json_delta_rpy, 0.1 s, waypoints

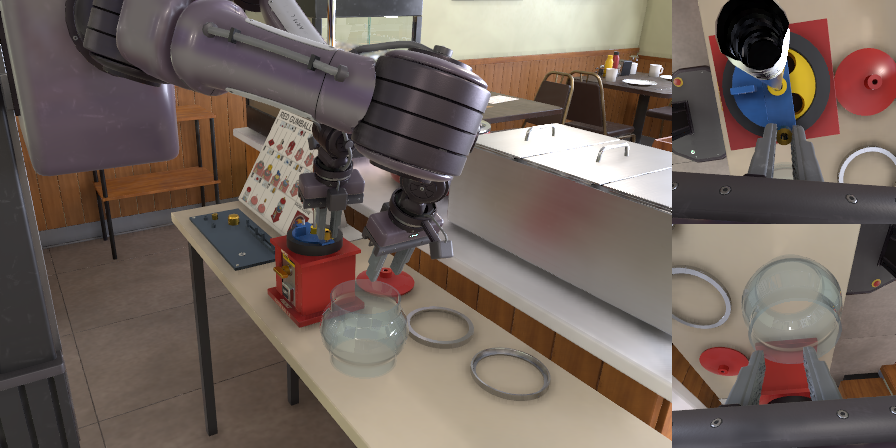R 426 -170 188, 0 42 -91, -100 0 0, 37. L 427 23 181, 5 24 -97, 98 -22 0, 14. Base. Camera -65 -845 618, 47 79 -39, 86 -50 1

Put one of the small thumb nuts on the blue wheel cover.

{"right": {"position": {"x": 0.8, "y": -0.8, "z": -0.2}}, "left": {"position": {"x": 0.0, "y": 0.0, "z": -2.0}, "rotation": {"roll": 0.1, "pitch": 0.0, "yaw": -10.0}, "grip": 0.00}, "base": {"forward": 0.3, "left": 0.4, "turn_left": 0.0}}
